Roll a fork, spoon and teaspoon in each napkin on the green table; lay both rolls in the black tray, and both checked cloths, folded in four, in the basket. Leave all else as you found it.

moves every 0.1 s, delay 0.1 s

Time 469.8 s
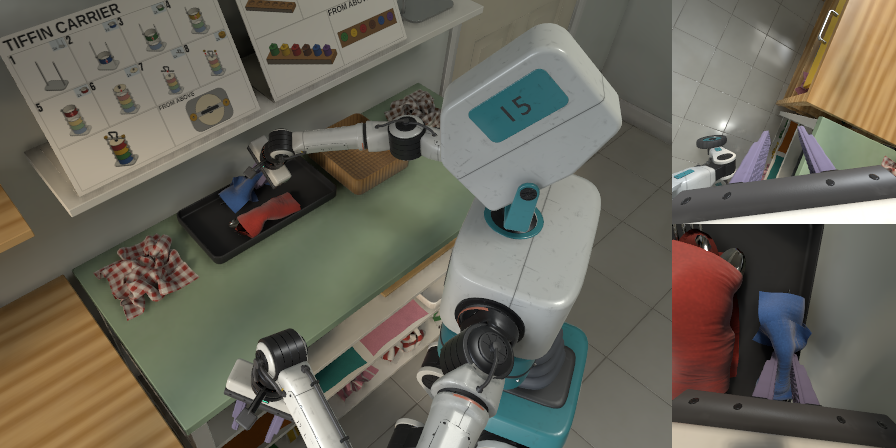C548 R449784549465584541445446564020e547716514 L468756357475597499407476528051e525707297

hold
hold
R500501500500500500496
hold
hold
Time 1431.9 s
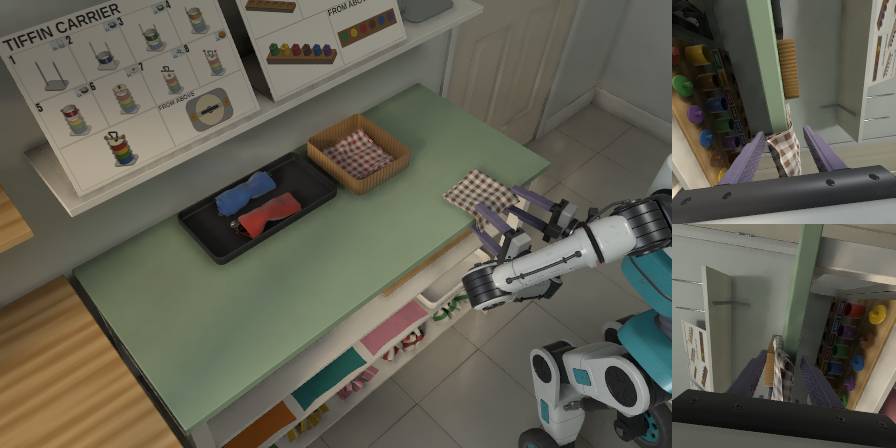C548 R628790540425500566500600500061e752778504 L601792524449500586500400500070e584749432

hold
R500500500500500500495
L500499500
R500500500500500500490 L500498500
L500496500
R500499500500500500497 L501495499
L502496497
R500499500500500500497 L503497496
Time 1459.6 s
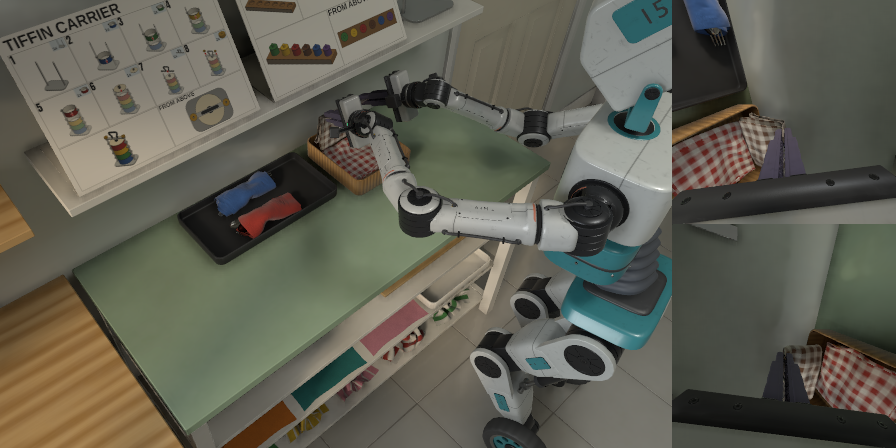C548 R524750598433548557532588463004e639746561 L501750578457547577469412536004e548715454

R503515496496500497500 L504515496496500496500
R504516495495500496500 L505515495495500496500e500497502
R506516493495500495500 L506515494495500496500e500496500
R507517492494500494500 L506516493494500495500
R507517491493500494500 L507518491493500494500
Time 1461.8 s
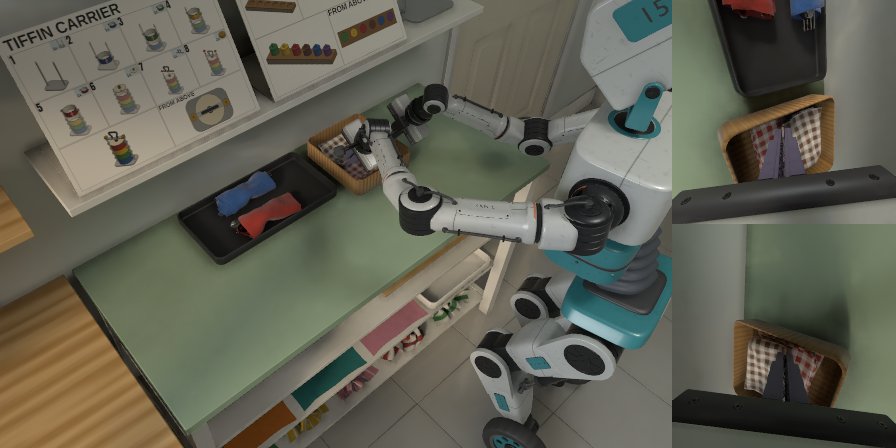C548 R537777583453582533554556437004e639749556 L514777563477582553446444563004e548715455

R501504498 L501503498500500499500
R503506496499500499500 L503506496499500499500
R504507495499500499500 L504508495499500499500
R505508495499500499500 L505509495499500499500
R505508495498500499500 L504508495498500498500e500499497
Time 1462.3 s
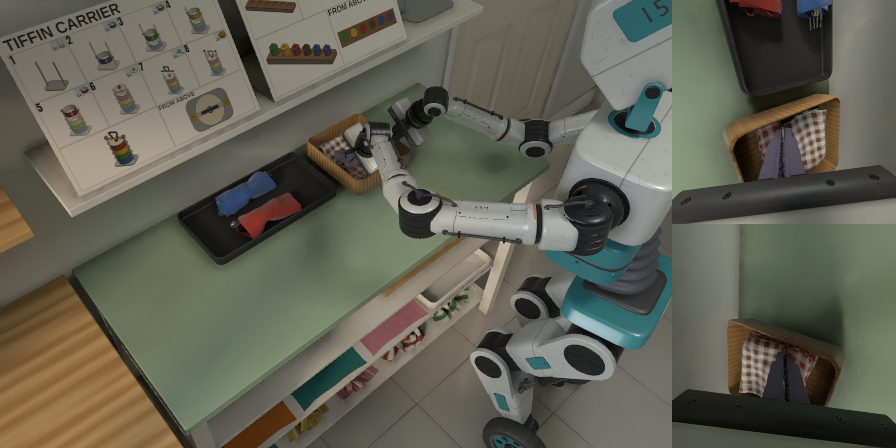C548 R539780581454583532555554436004e639750555 L515780561478582552445445563004e548716454

R503506497 L504507496e500498498
R502505498499500499500 L502504498
L502503499
R501502499
hold
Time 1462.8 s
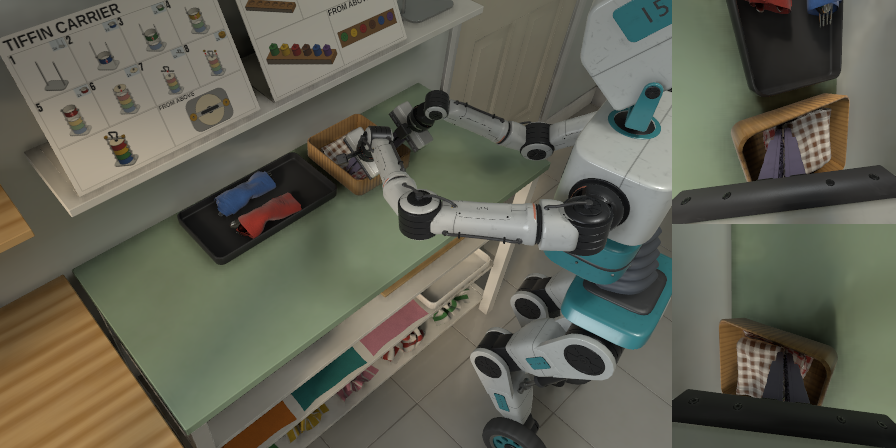C548 R540782580455584531555553436004e641752555 L517783560479583551445447564004e548716453

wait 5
L500500500500500500510
L500499500500500500503
R501499499500500500510 L500499499500500500509
R501499499500500500509 L501499499
R501499499500500500513 L501499499500500500513
R501499499 L500498498
R501497498500500499504 L501498498499500499513
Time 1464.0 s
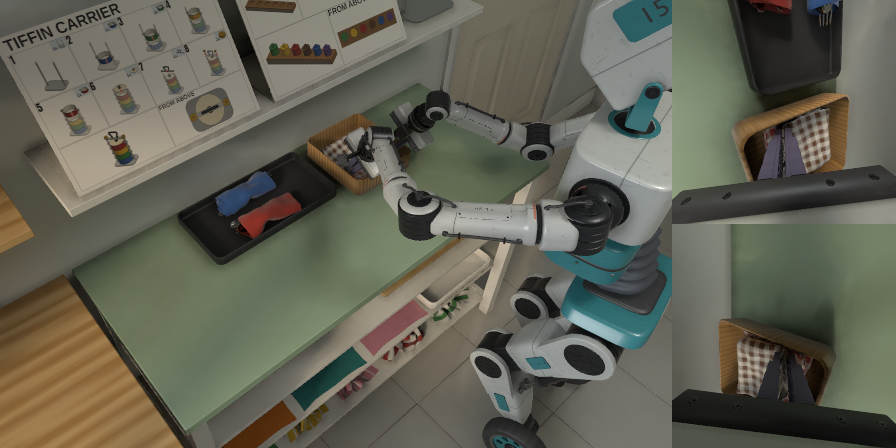C548 R540782579455584531555553436014e641753554 L517782559479583551445446564005e548716452

R502496498 L502497498
R502495497499500500500 L503496497
R504495496 L504494495
R505494494499500499500 L505493495499500499500
R505493494 L505493495
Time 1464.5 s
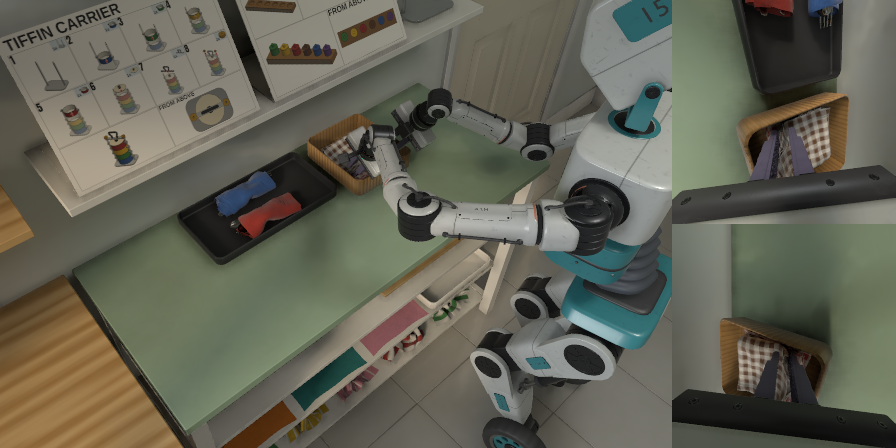C548 R542780578455584530555552435018e641753554 L519780558479584551444447564018e547714450

R505492494499500499503 L505492494499500499503
R505491494499500499500 L505491493
R505488493499500499504 L506488493499500499504
R506484492 L507484493
R507480492500500500503 L506480493499500500504
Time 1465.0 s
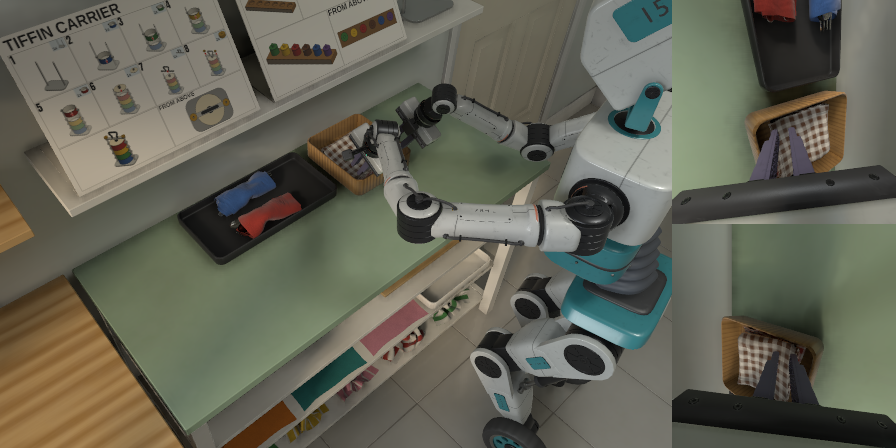C548 R545775574457586529556550435022e640752554 L522775554481585549444450565021e546712447

R507478492 L507479493
R505481493 L506481494
R504486495 L504486494
R502492498 L502492497
R501497500 L501497499
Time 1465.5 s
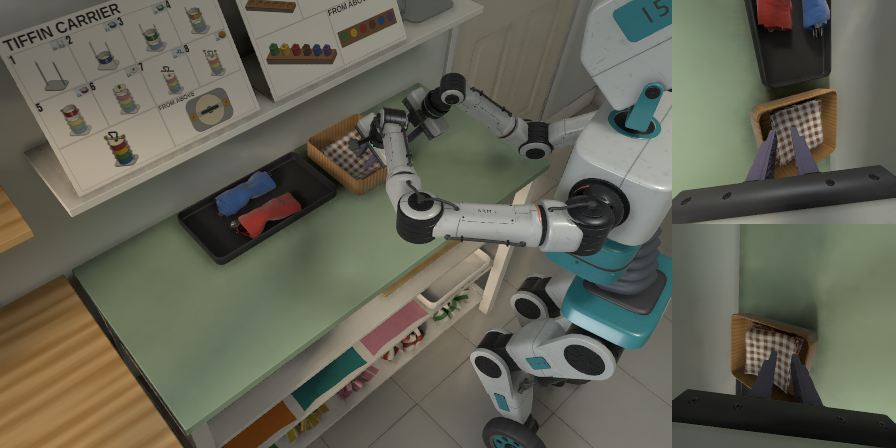C548 R548765570457585529556550435025e639750554 L525765550481585548444450566025e546707443

hold
hold
R502498499500500500507 L501498498501500500507
R506495497502500501523 L503495496502500501523e499495490
R510491495504500503500 L506491492504500503500
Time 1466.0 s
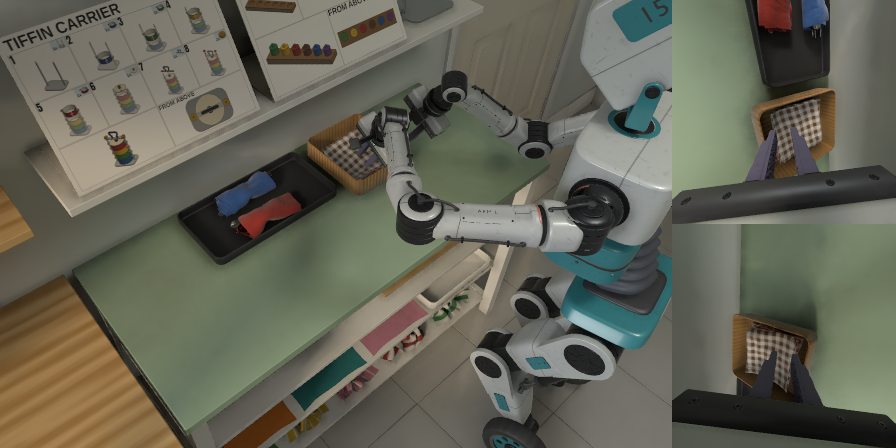C548 R549763570457585529556551435029e639750554 L525764550481585549444449565025e545707442

R514487494505500504527 L509487489505500505540
R516484493505500505500 L510484487506500505540
R517485492505500505517 L510484486506500505537
R516485493506500505500 L510485487505500504500
R515486493505500504506 L509486489505500504506
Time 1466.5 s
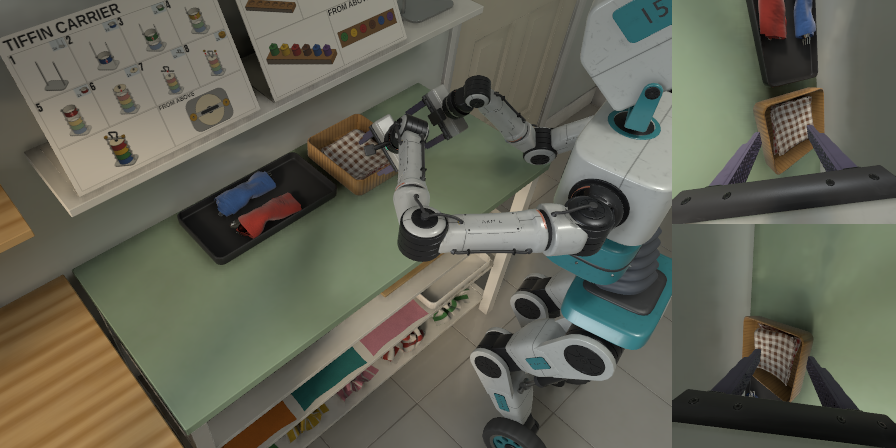C548 R557756566449578537551562440084e643755554 L530756543473577558449438559084e545705430

R511490495504500503500 L507489491504501503500
R507494497 L504493494502501502500
R503497499501501500500
L500500500
R500500500500500500500
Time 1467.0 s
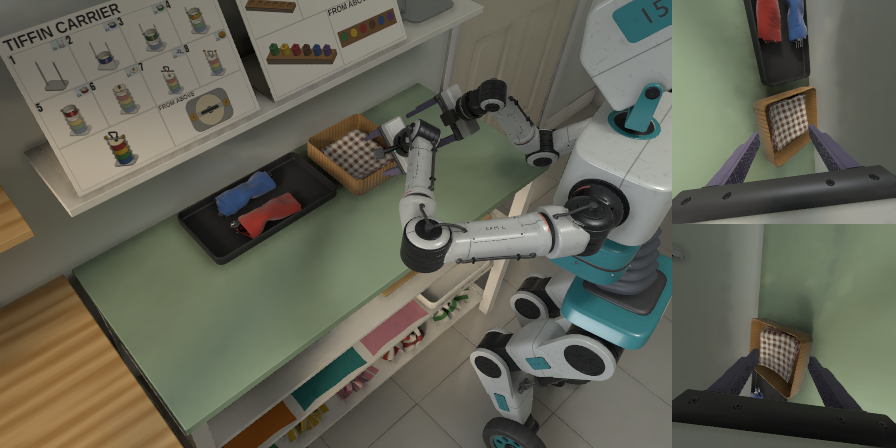C548 R561752564446574541548567444090e645758554 L533752540470573561452433557090e546704423

hold
hold
L500500500 B499500500
B492500500
B480500500
B467500500
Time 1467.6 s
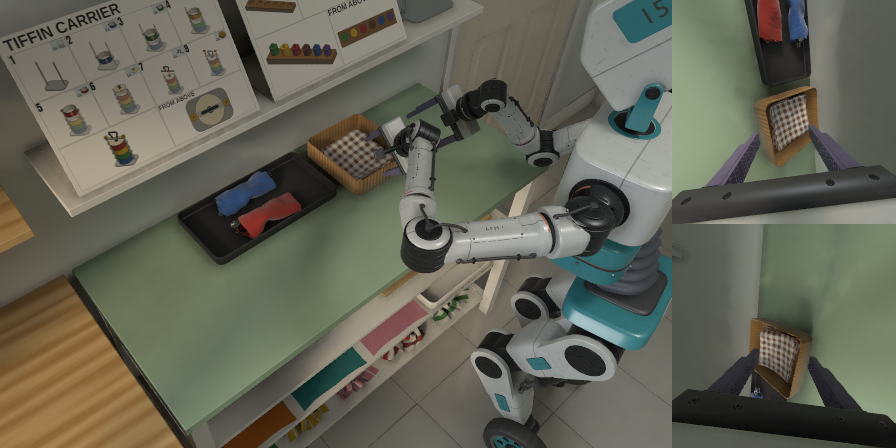C548 R562752564446574541548567443090e646758554 L533752539471574561452433557090e547704423

B455500500
B446500500
B441500499
B440500499
B441500500
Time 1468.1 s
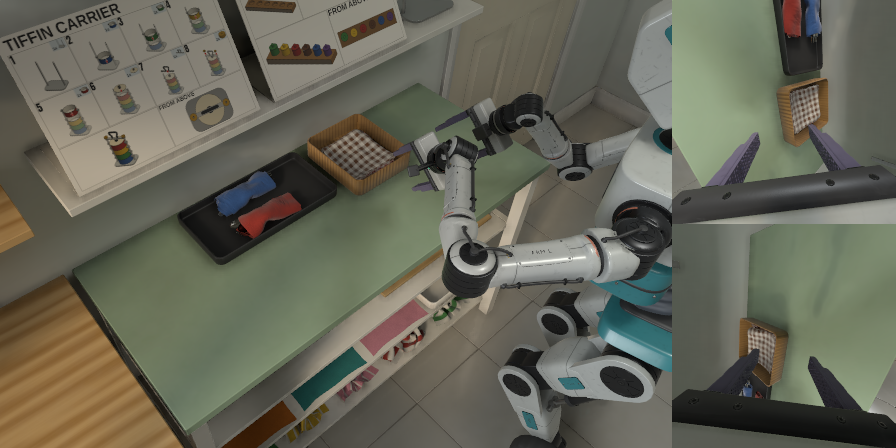C548 R582752548446574541548567443090e666758538 L554752523471573561452433557090e567704407

B446500500
B455500500
B466500500
B478500500
hold
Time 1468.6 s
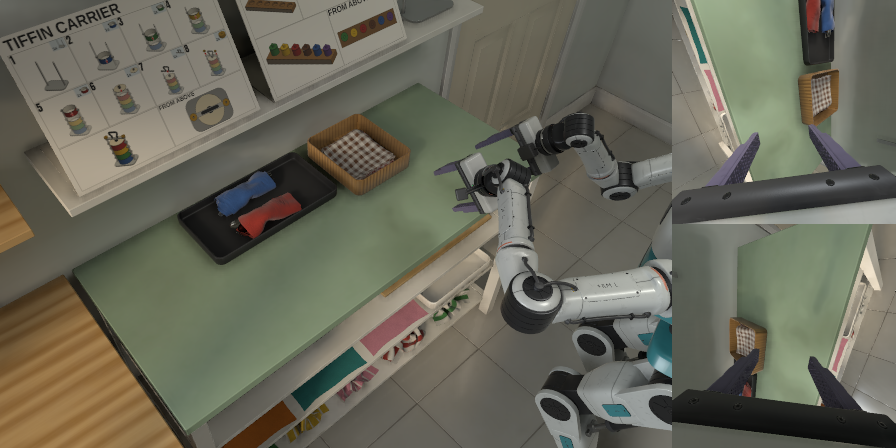C548 R604752531446573541548567444090e687758521 L575752506470573561452433557090e588704390

hold
hold
hold
hold
hold
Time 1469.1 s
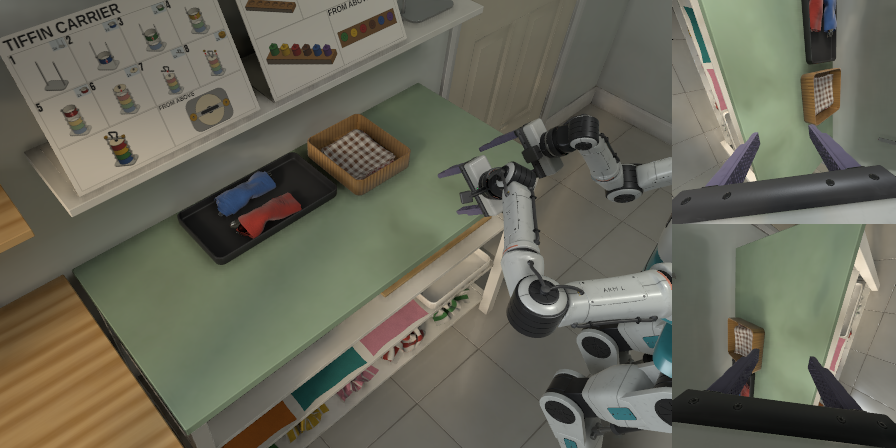C548 R605752530446574541548567443090e689758520 L576752505471573561452433557090e590704389

L500500500
hold
hold
hold
hold
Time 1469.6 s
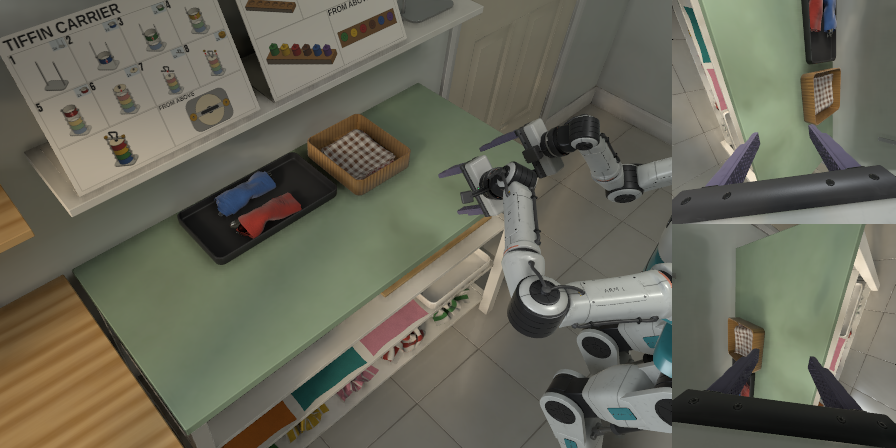C548 R605752530446574541548567443090e689758520 L577752505471573561452433557090e590704389

hold
hold
hold
hold
hold
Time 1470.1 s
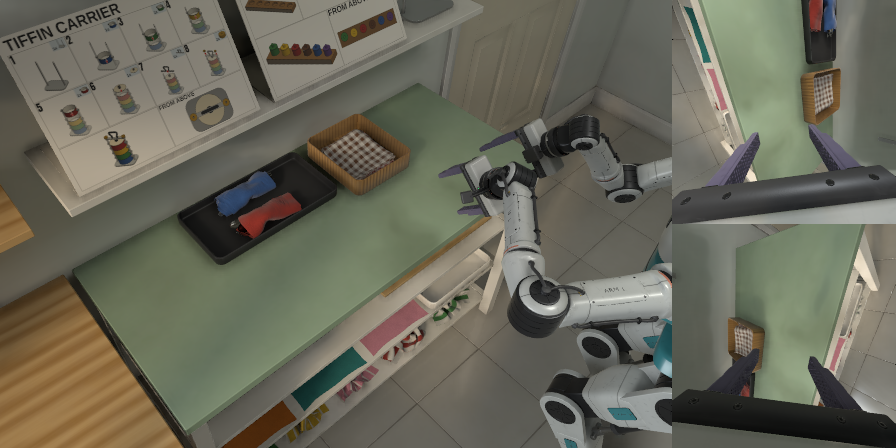C548 R605752530446574541548567443090e689758520 L577752505471573561452433557090e590704389

done
